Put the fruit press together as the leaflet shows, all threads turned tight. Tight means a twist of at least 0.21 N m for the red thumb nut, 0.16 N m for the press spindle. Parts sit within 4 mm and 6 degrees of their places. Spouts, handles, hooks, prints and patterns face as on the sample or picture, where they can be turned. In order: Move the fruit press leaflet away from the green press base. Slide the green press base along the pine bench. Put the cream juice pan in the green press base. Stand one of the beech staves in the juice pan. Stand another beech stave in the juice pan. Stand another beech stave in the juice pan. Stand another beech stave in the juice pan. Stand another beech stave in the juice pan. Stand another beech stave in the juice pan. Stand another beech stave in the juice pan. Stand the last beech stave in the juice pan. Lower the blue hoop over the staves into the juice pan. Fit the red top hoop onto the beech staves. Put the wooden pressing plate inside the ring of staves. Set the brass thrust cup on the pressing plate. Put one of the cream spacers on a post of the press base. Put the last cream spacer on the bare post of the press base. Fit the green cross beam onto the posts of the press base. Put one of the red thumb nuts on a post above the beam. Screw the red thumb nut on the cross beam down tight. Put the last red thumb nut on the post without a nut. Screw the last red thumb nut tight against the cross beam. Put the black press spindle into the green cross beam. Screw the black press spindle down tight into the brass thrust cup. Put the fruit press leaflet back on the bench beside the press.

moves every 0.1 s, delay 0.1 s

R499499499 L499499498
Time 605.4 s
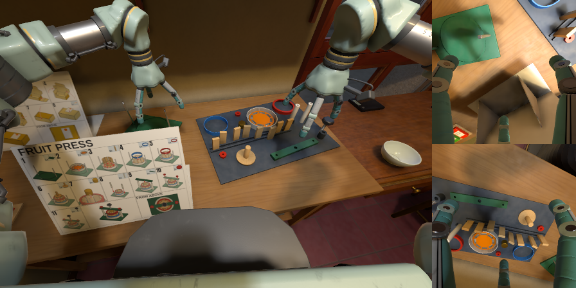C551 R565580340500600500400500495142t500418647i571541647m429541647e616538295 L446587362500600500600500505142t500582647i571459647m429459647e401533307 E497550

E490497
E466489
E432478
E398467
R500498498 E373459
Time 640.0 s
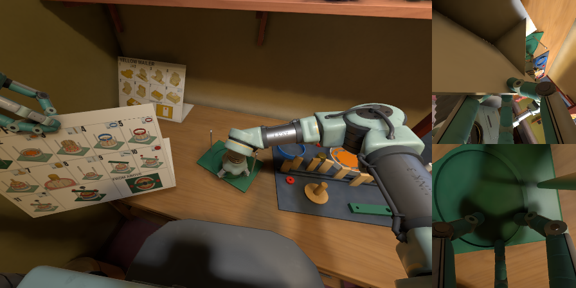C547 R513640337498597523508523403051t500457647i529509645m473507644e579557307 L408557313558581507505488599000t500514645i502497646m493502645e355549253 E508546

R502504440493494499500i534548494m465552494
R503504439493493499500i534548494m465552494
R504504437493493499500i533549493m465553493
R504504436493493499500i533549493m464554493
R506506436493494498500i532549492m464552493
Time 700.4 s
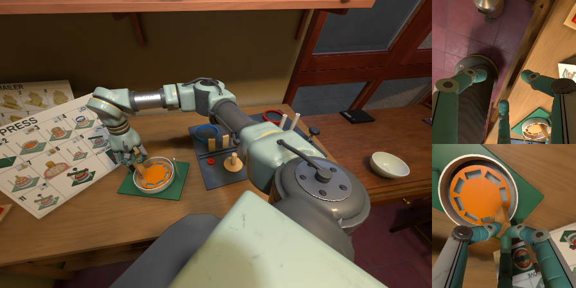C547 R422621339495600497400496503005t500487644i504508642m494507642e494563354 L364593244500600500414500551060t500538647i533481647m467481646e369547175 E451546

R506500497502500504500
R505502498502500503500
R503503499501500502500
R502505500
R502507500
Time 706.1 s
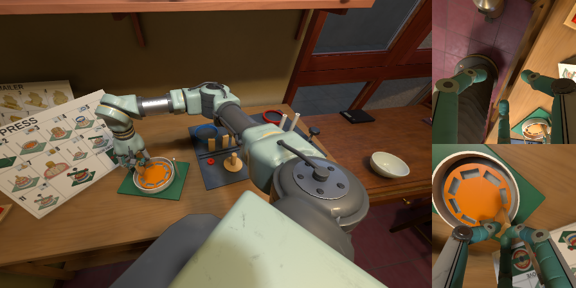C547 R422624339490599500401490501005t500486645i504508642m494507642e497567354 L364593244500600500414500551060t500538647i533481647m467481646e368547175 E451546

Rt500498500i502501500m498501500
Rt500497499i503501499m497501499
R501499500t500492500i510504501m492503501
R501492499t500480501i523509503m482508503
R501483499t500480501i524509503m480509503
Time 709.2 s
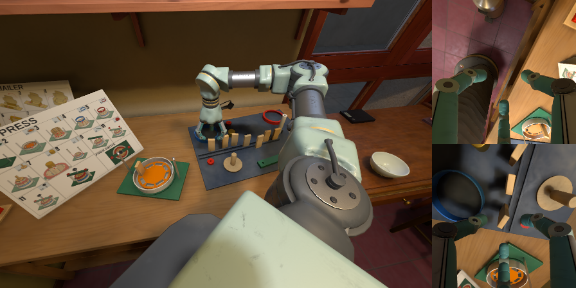C547 R492618373500600500500500400058t500462647i532519647m468518647e560552356 L364593244500600500414500551060t500538647i533481647m467481646e368547175 E451546

hold
R500498499
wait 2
R499503498499501500500t500509500i492495500m508496500
R499508497499502500500t500512500i489494500m511494500
R499517497t500512500i489494500m511494500
R500521498t500512500i489494500m511494500
R501522498500501500500t500512500i489493500m511494500
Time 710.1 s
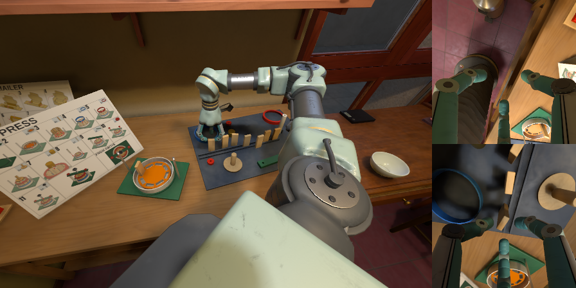C547 R491622373500600499498499400035t500475647i522513647m478513647e560553356 L364593244500600500414500551060t500538647i533481647m467481646e368547175 E451546

R501517499t500512500i489493500m511494500
R500510499t500505498i493496497m507496497e496501502
Rt500515492i481489488m519489488
Rt500526482i471482474m529481474
Rt500532478i468479468m532479468
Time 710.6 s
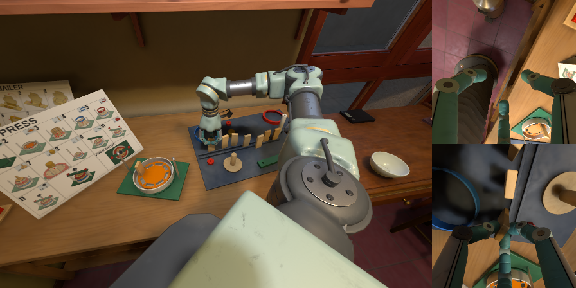C547 R491628373500600499498499400007t500485646i507507643m494507643e559555356 L364593244500600500414500551060t500538647i533481647m467481646e368547175 E451546

Rt500531478i473480472m527480472
Ri472480471m528480471
Rt500530479
hold
Rm528479471
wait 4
R501491498
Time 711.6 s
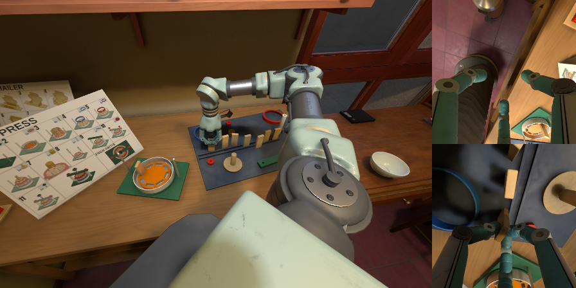C547 R491628373500600499498499400005t500486645i505507642m495507642e559555356 L364593244500600500414500551060t500538647i533481647m467481646e368547175 E451546

R501482498
R497469499500494500500
R491460499500486500500
R482453501500475499500
R475453501499466499500
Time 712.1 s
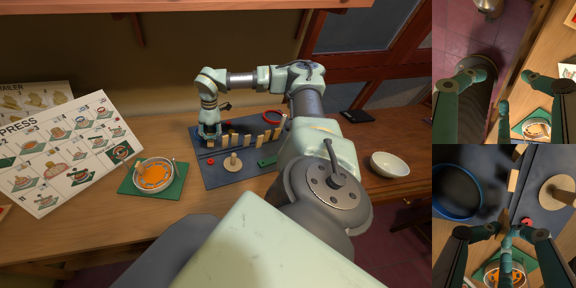C547 R490618373500600499507499400005t500486645i505507642m495507642e559552356 L364593244500600500414500551060t500538647i533481647m467481646e368547175 E451546

R469461497498455498500
R465472492497446498500
R463482488497440498500e454480507
R462488486496438498500e454481505
R462492485496437499500e454483503
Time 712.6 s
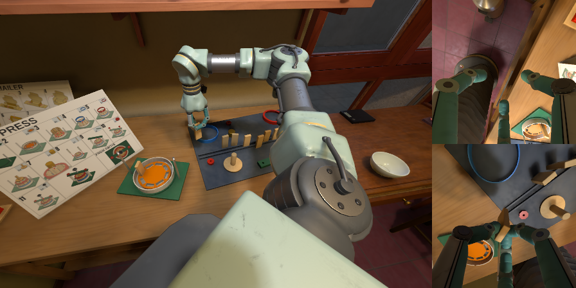C547 R476605371504600497570495429005t500486645i505507642m495507642e546544359 L364593244500600500414500551060t500538647i533481647m467481646e368547175 E451546

R463494484495437499500
R463496483494437500500
R463496483493437500500
R463498483493437501500
R463498483492437501500
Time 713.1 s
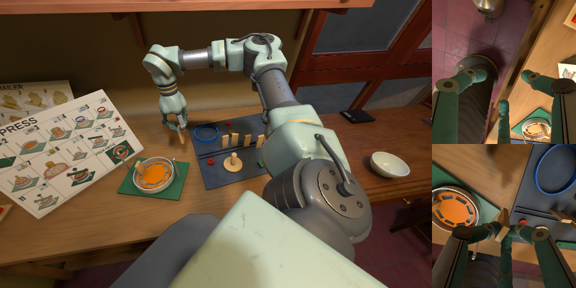C547 R461603364509599495599491513005t500486645i505507642m495507642e527538360 L364593244500600500414500551060t500538647i533481647m467481646e368547175 E451546

R464499483492437501500
R464499483491437502500
R464499483490438502500
R464499483489438502500
R464499483489438502500
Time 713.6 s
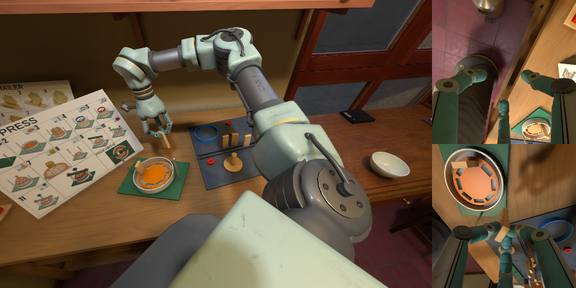C547 R445603357514599492550500587005t500486645i505507642m495507642e509534357 L364593244500600500414500551060t500538647i533481647m467481646e368547175 E451546

R463501483489438503500
R464511484488439503500
R466522486488442503500
R472533488490451503500
R478536491492461503500
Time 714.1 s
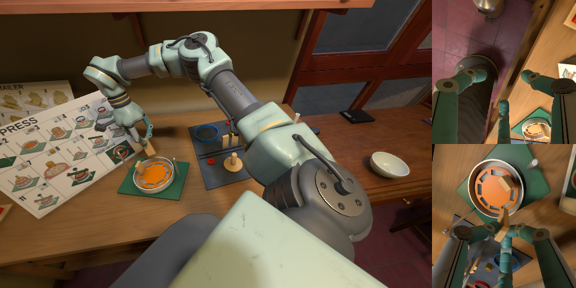C547 R430608351519598489465517592005t500486645i505507642m495507642e490535350 L364593244500600500414500551060t500538647i533481647m467481646e369547175 E451546

R488534494495476502500
R494527497497487501500
R499516499499495501500
hold
hold
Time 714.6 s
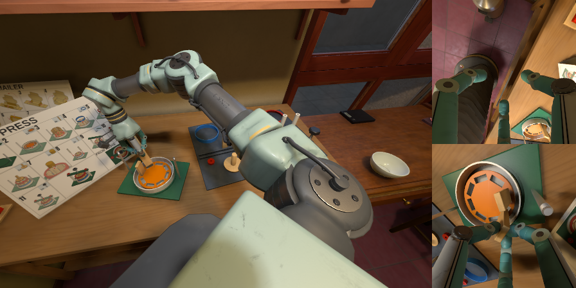C547 R425620349521597489440521577005t500486645i505507642m495507642e481544346 L364593244500600500414500551060t500538647i533481647m467481646e369547174 E451546

hold
hold
hold
R503499500
hold
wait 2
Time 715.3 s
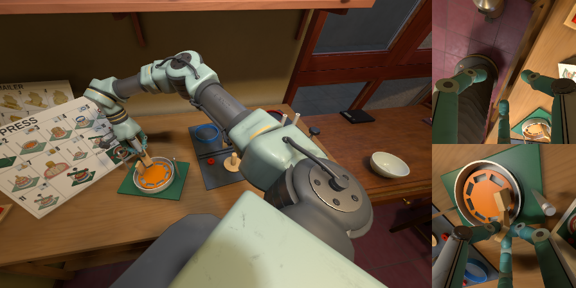C547 R425620349520597489440521577005t500486645i505507642m495507642e481544347 L364593244500600500414500551060t500538647i533481647m467481646e369547174 E451546

R502498500
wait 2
R501500500499500500500
R500501500497499499500
R500503500496499499500
R500504501
R501505500
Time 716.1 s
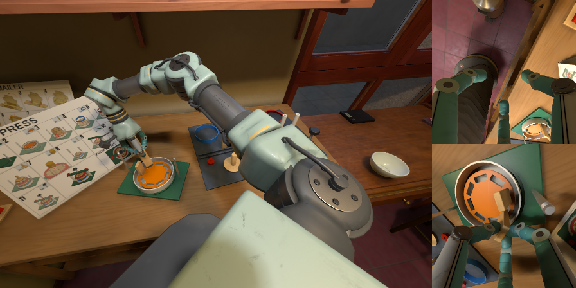C547 R424621349521597487439523576005t500486645i505507642m495507642e480545346 L364593244500600500414500551060t500538647i533481647m467481646e369547175 E451546

R500505499500500501500
R501504498502500503500
R503502498503500505500
R505501497505500507500
R507500497505500509500
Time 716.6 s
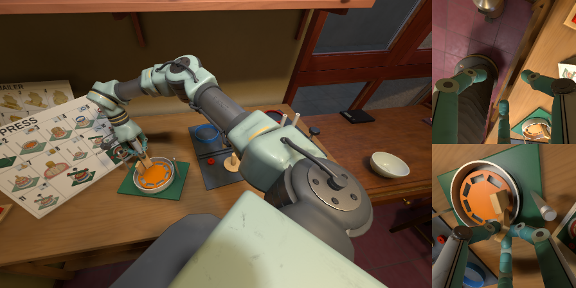C547 R424623349519597487439522576005t500486645i505507642m495507642e481547347 L364593244500600500414500551060t500538647i533481647m467481646e369547175 E451546

R507500496505500510500
R508500496505500510500
R508501496504500509500
R507501497504500508500
R506503497503500506500
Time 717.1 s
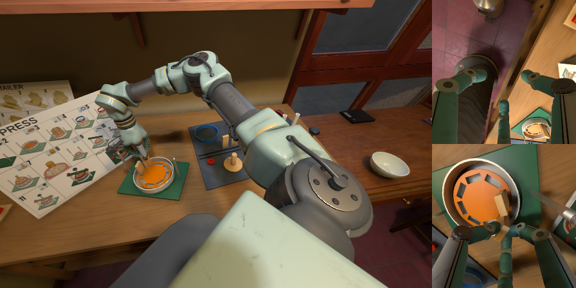C547 R426624348506600495436508577005t500486645i505507642m495507642e491546352 L364593244500600500414500551060t500538647i533481647m467481646e368547174 E451546

R504504498
R503503498501500502500
R502501499
hold
hold
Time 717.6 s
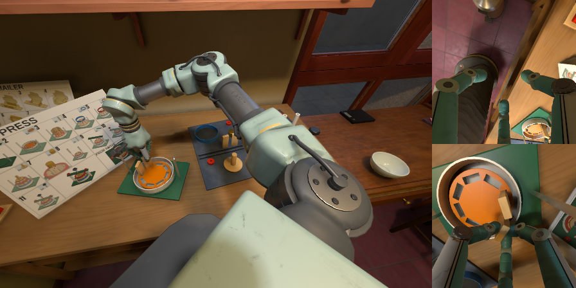C547 R427626348500600498436502577005t500486645i505507642m495507642e495547354 L364593244500600500414500551060t500538647i533481647m467481646e368547175 E451546

Rt500524486i477484480m522483480
Rt500508496i491494494m509494494
Rt500499500i501500500m499500500
Rt500498500i502501500m498501500
Rt500497500i503501500m498501500
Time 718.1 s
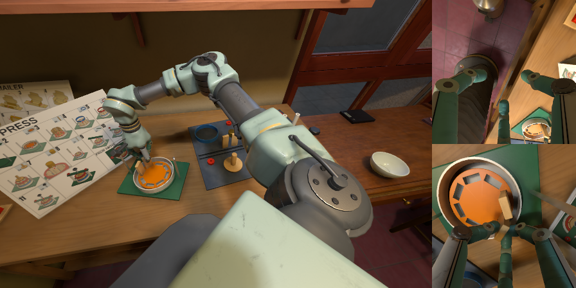C547 R427626348500600498436502577008t500484646i507508643m494508643e495547354 L364593244500600500414500551060t500538647i533481647m467481646e368547175 E451546

Rt500497500i503502500m497502500
R501492499t500487500i514506502m486506502
R501484499t500481501i521510503m478509503
R504472501500501500500t500484501i520508503m480508503
R511465504500502500500m486505502
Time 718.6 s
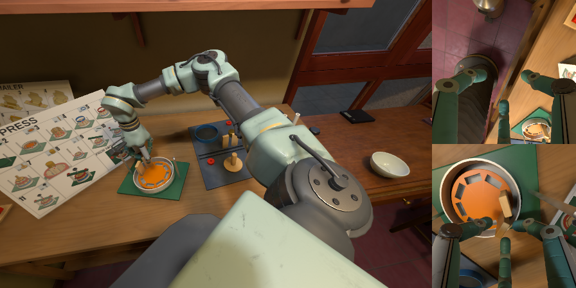C547 R427623347500600498436502577041t500468646i522515645m478515645e496546354 L364593244500600500414500551060t500538647i533481647m467481646e369547174 E451546

R525466511500506500500i507502501m493503501
R539473517500509500500
R554480525500513499500
R562482529501514499500
R563483530501515499500
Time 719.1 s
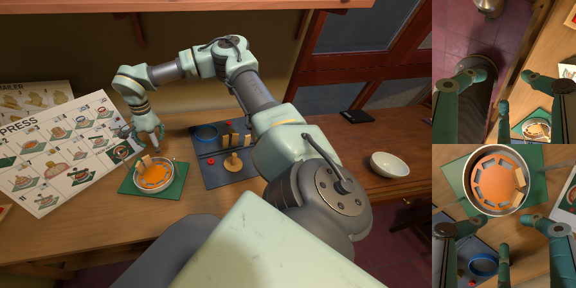C547 R441611354500600498445502584057t500463647i532518647m469519647e508538357 L364593244500600500414500551060t500538647i533481647m467481646e369547175 E451546

R559485527501514500500
R552487523500512500500
R547489521500511500500
R549489523500512499500
R556489525500513499500
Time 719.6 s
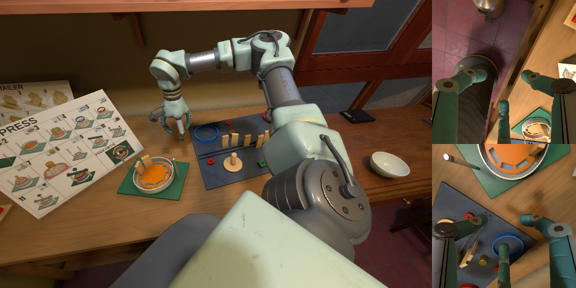C547 R463606365499600499462501593058t500463647i532518647m468519647e532536359 L364593244500600500414500551060t500538647i533481647m467481646e368547175 E451546

R565490528500515499500
R571493528501516499500
R575500526501517499500
R576507523501517499500
R574515518501517500500
